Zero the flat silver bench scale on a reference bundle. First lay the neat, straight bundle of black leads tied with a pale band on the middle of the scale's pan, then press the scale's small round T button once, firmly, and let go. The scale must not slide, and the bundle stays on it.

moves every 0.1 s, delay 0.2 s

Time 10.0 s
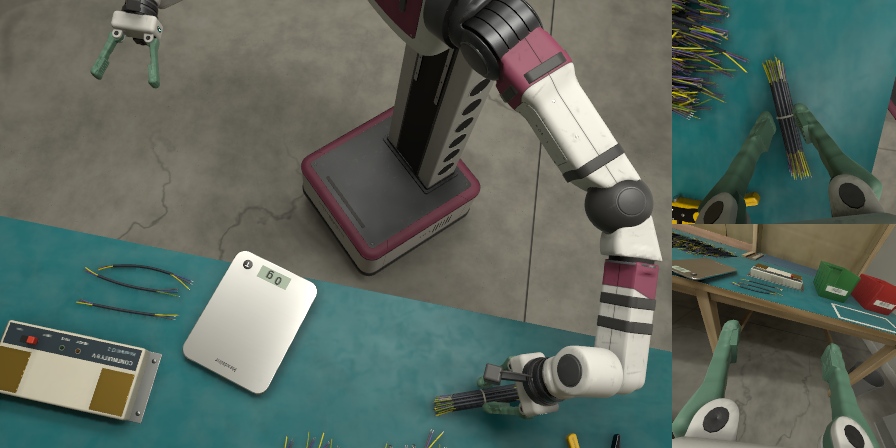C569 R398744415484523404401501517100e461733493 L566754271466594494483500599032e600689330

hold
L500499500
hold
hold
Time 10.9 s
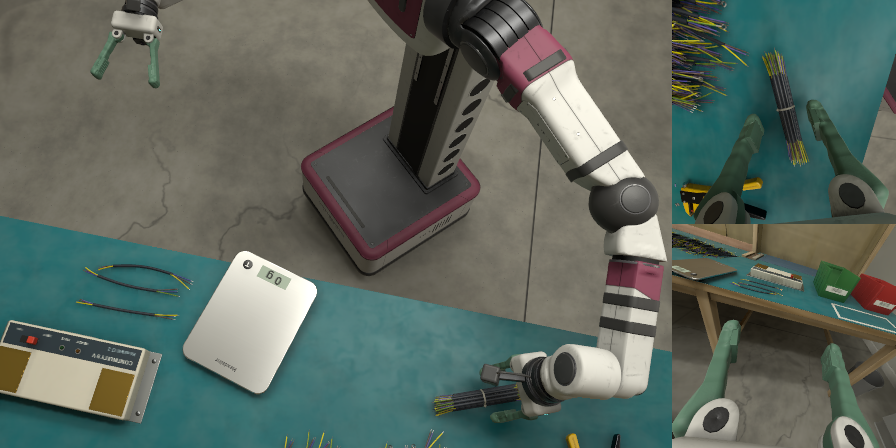C569 R399744415484523404401501517100e461733493 L566756271469595495483500599056e598692329

L498518500
L498509501
L499504501
L500501500
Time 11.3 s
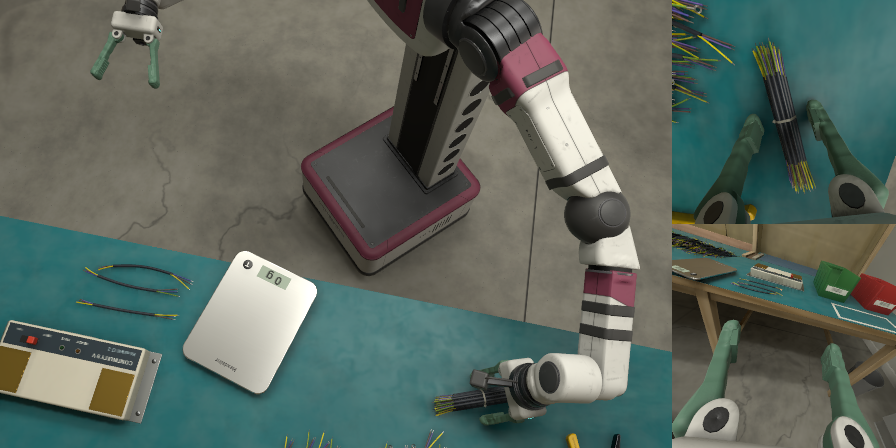C569 R398744414484523404401501517100e461733493 L565765270469595495484500599053e595698329

hold
L500501499500500500481
hold
hold
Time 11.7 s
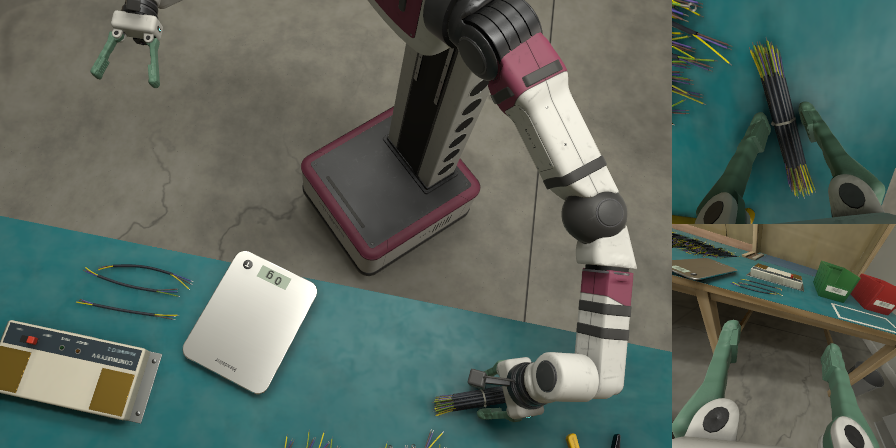C569 R398744415484523404401501517100e461733493 L565766271469595495484500599038e595698329

L500500500
hold
hold
hold
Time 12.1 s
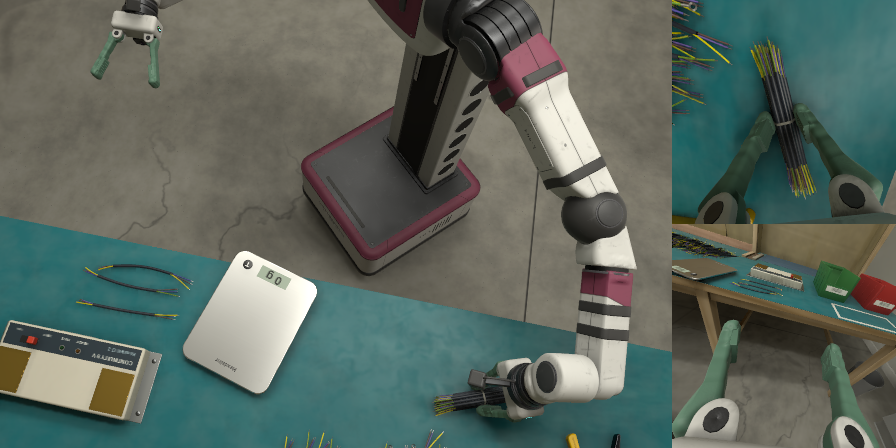C569 R398744415484523404401501517100e461733493 L565765271469595495484500599025e595698329

L500501500500500500495
L500499500
L500494500
L500489500
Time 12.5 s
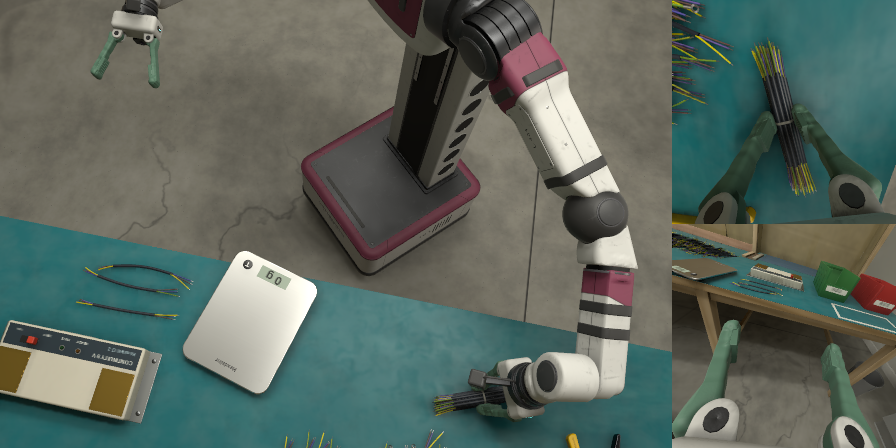C569 R398745415484523404401501517100e461733493 L565765271469595495484500599022e595698329

L499483501
L498481501
L498483500
L499490500
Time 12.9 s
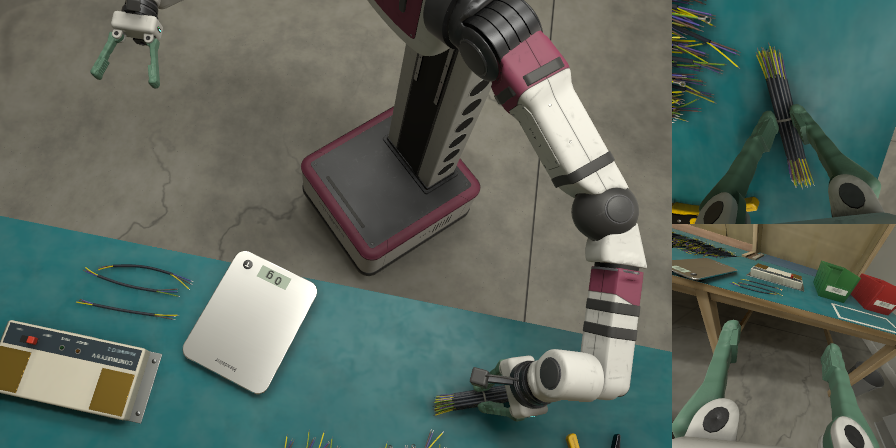C569 R398744415484523404401501517100e461733493 L565759271470595494484501599017e598693329

hold
L500499500
hold
L500500500500500500527
hold
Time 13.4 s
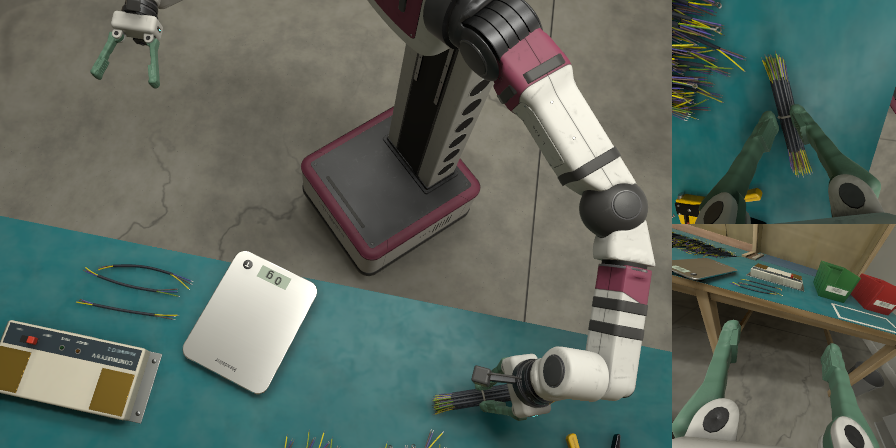C569 R398744414484523404401501517100e461733493 L564756271469595495484500599017e598691329

hold
hold
hold
hold
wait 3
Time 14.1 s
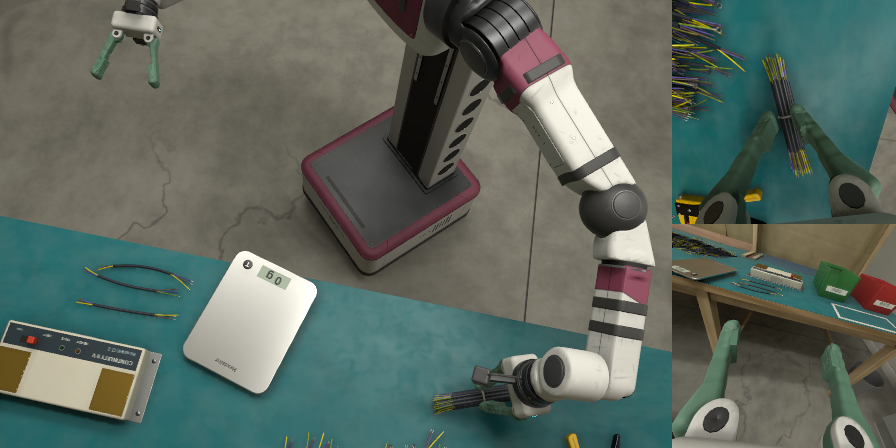C569 R398744415484523404401501517100e461733493 L564756271469595495484500599023e598691329

hold
hold
L501505501500500498500
L502512502501501496500
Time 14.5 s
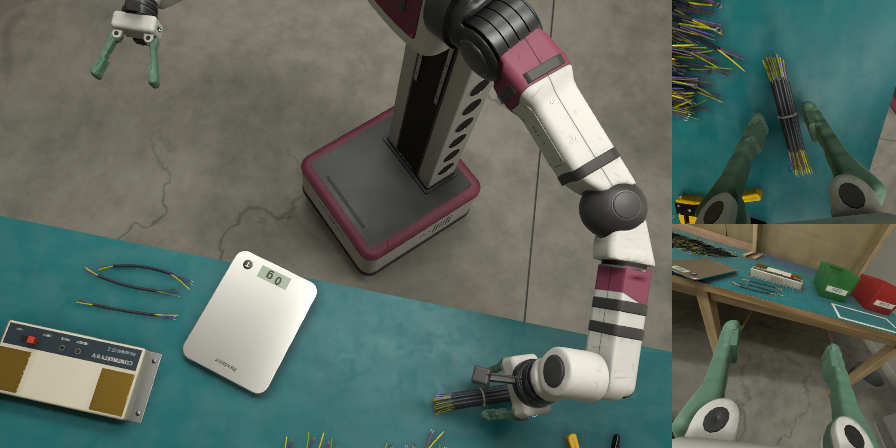C569 R398744414484523404401501517100e461733493 L564756271469595495484500599044e598691329

L502516502501501495500
L501517501501500494500
L501514500501500496500
L500510500
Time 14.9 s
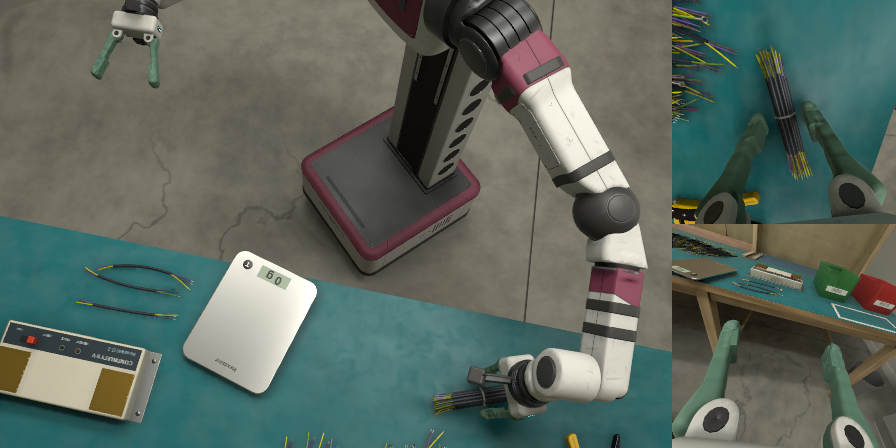C569 R398744414484523404401501517100e461733493 L565762271475597496485500599044e595695329

L500506501
L501504501
L501502500
L500501500
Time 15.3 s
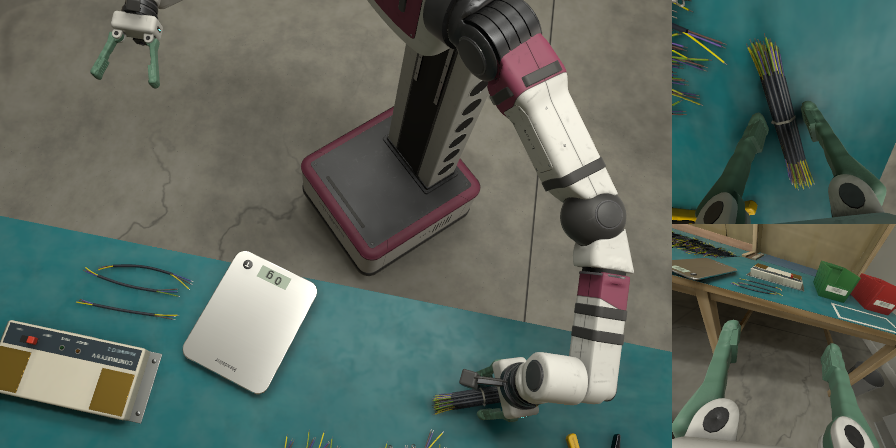C569 R398744415484523404401501517100e461733493 L565766271477597497485500599044e594697328

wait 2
L500501500500500500490
L500501500500500500490
L500501500500500500490
L500501500500500500477
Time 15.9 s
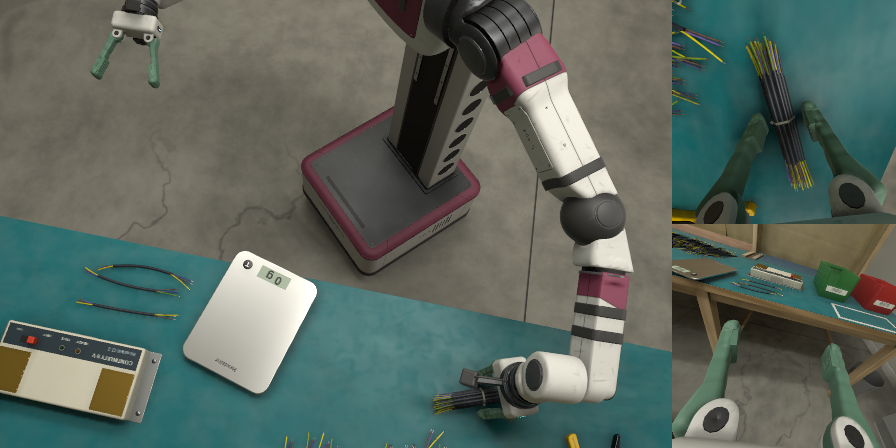C569 R398744415484523404401501517100e461733493 L565766271477597497485500599044e594697328

hold
hold
hold
hold
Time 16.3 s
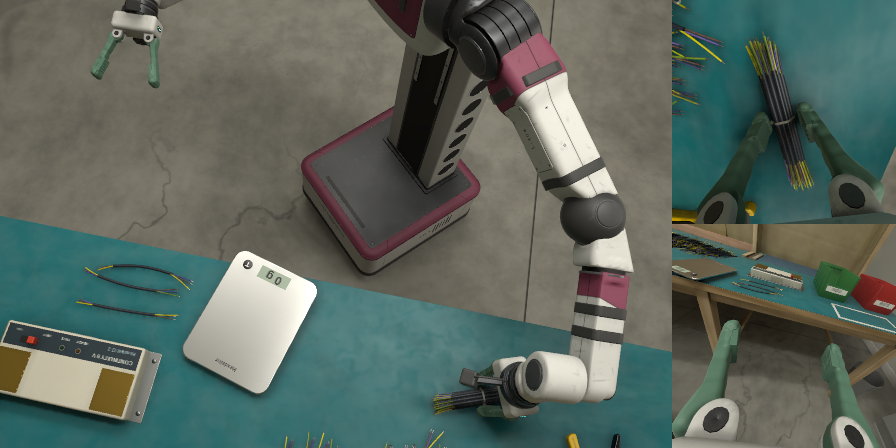C569 R398744415484523404401501517100e461733493 L565766271478597497485500599034e594697328

hold
hold
L500501500500500500492
hold
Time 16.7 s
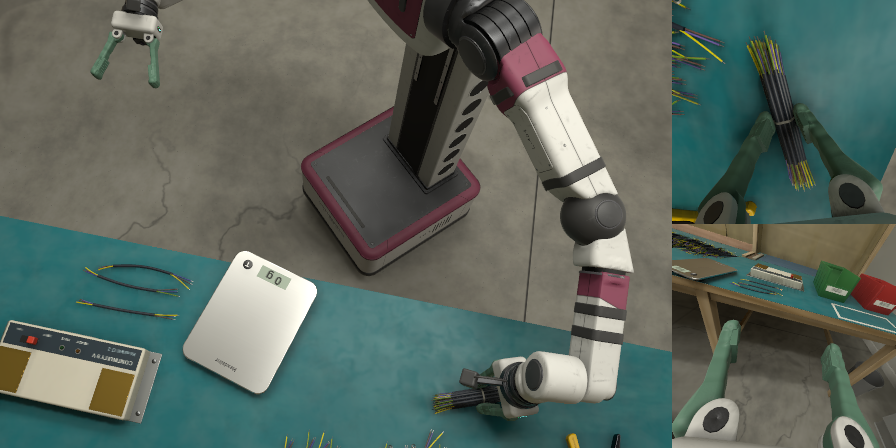C569 R398744415484523404401501517100e461733493 L565766271478597497485500599025e594697328

L500502500500500500504
hold
hold
L500503500
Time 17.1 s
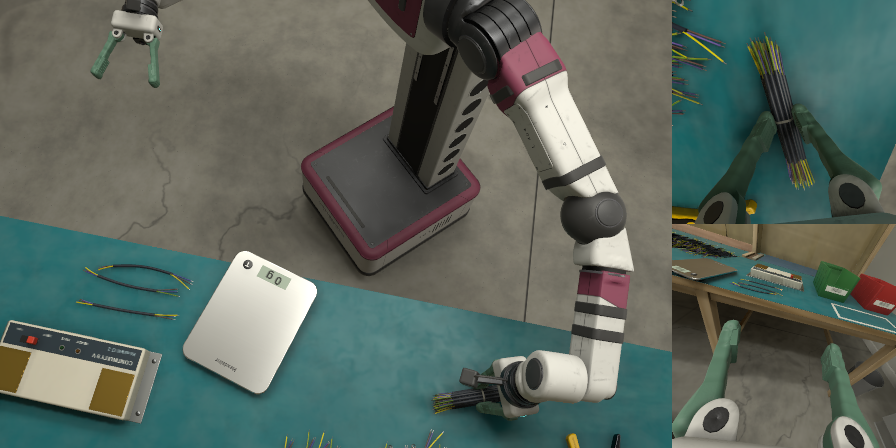C569 R398744415484523404401501517100e461733493 L565765271478597496485500599022e594697328

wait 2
L500502500
L500500500
L500499500
L500498500
L500496500
L500495500
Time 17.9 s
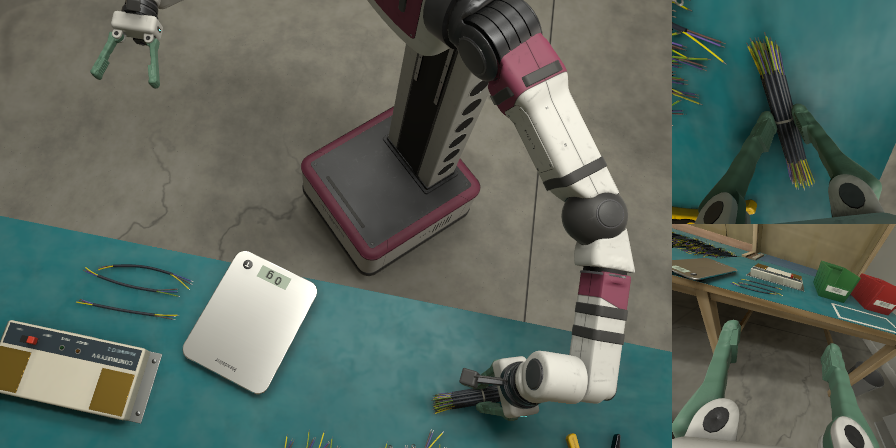C569 R398745414484523404401501517100e461733493 L565765271478597497485500599022e594697328

L500494500
L500493500
L500492500
L500493500
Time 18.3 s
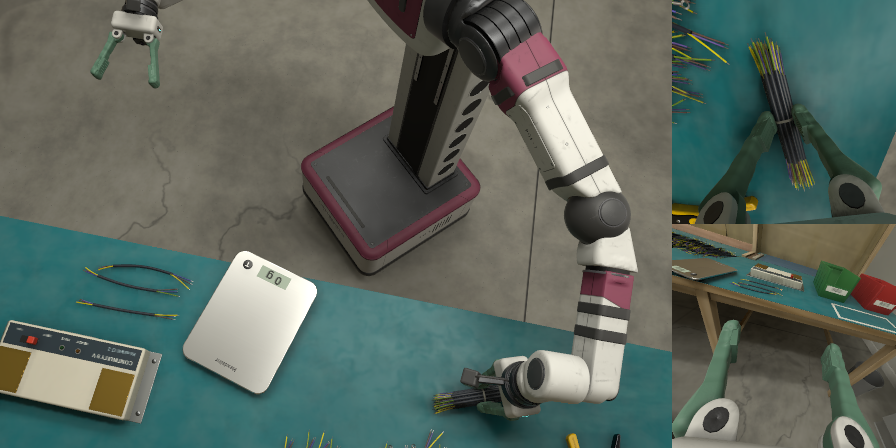C569 R398744415484523404401501517100e461733493 L565763271478597496485500599022e595696328

hold
hold
L500499500
hold
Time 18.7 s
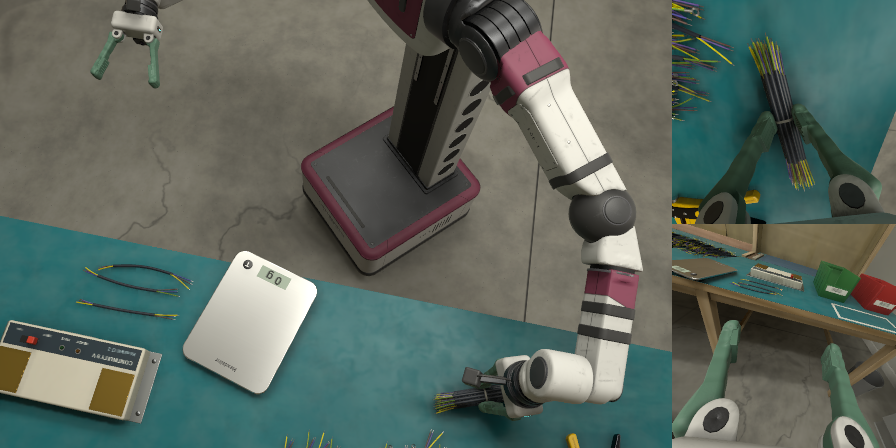C569 R398744414484523404401501517100e461733493 L565761271478597497485500599021e596694328

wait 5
L495498502
L490495503500499500500
L486493504
L481492505500499500500
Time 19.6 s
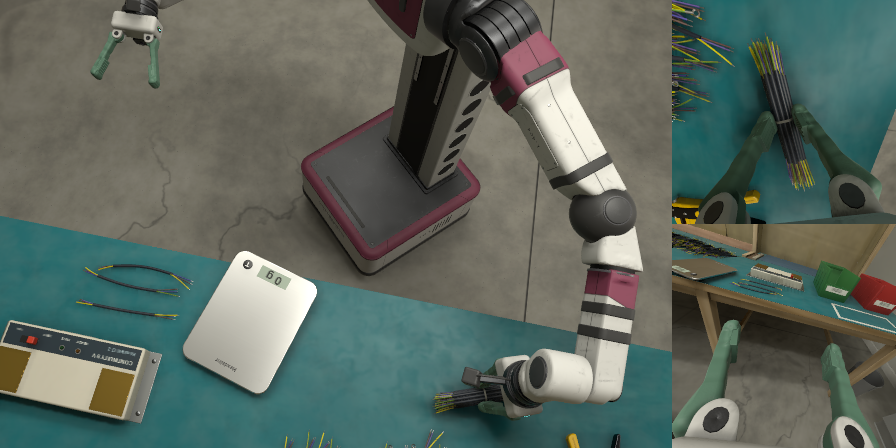C569 R399744414484523404401501517100e461733493 L564760272478597496485500599021e596693328

L476491507500498500500
L473491508501498500500
L470492508501498501500
L468493509500497501500
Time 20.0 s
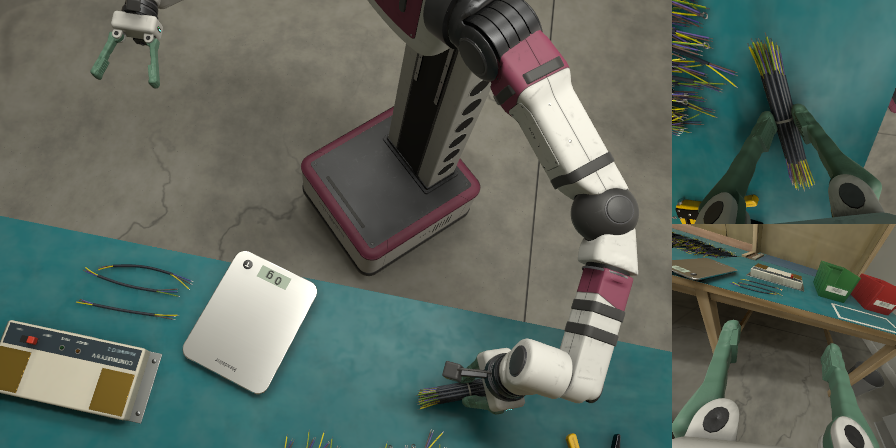C569 R399744414484523404401501517100e461733493 L555757274478598496482500598021e595692327

L468494509500497500500
L468494509500497500500
L468494509500497501500
L468495509500497501500
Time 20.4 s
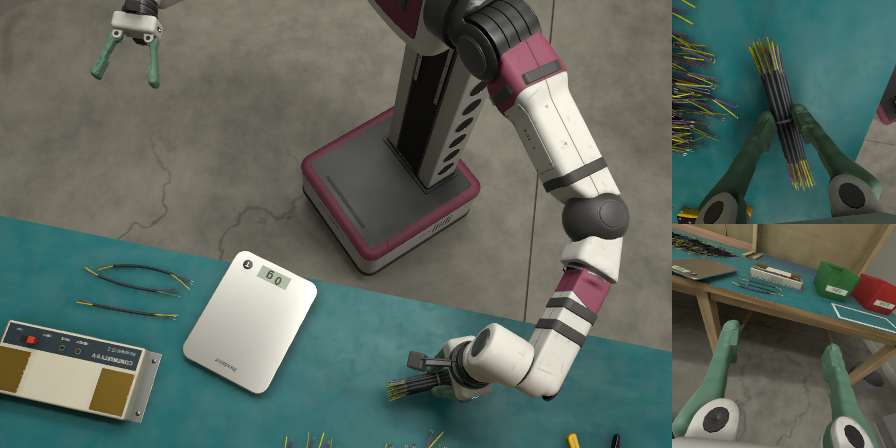C569 R398744414484523404401501517100e461733493 L543755277478598495478500598021e592694326

L468496509501497500500
L468496509501497500500
L468496509500497500500
L468497509500496500500
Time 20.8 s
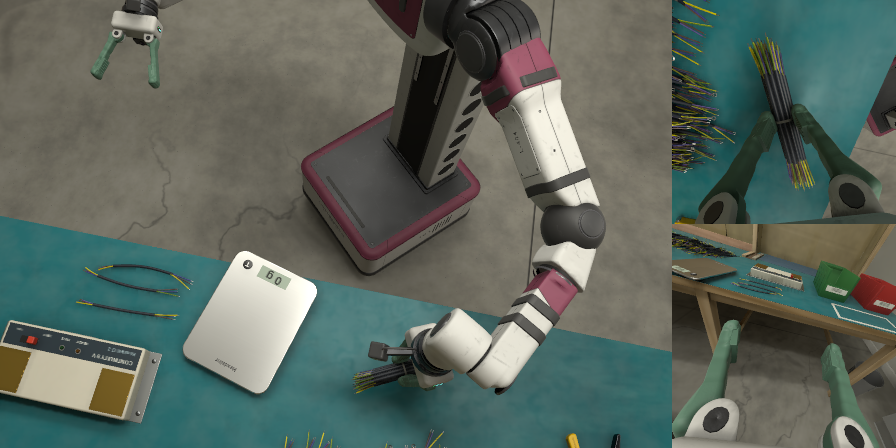C569 R399744414484523404401501517100e461733493 L528753281478597494473500596021e585698324

L468497509500496500500
L468497509500497500500
L468497509500497500500
L468498510500497501500
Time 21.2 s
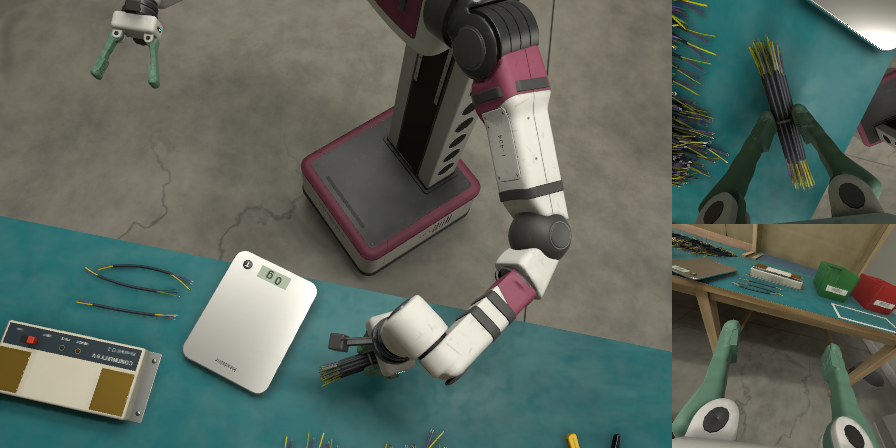C569 R398744414484523404401501517100e461733493 L514751285479598493468500595021e574704323

L468499509500497501500
L468499509500497500500
L468499509500497500500
L468499509499497500500
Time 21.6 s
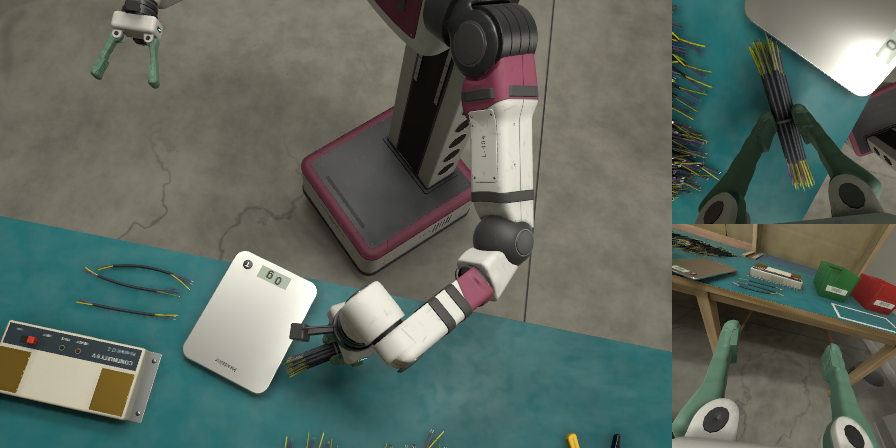C569 R398744414484523404401501517100e461733493 L498751289479597492463499593021e559709323

L468500510500497500500
L468501510500497500500
L468501509500497500500
L468502509499497501500
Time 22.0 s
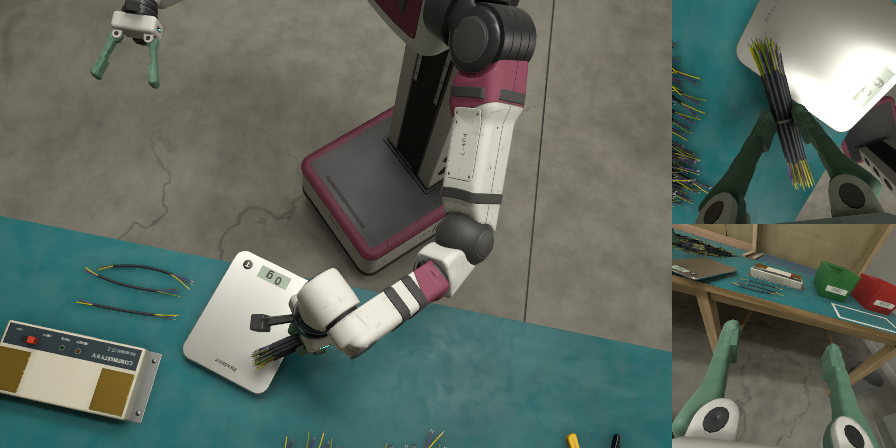C569 R398745414484523404401501517100e461733493 L484751293480598491459500591021e545712325

L468504509499498501500
L470506509500498500500
L473511508500499500500
L478515506
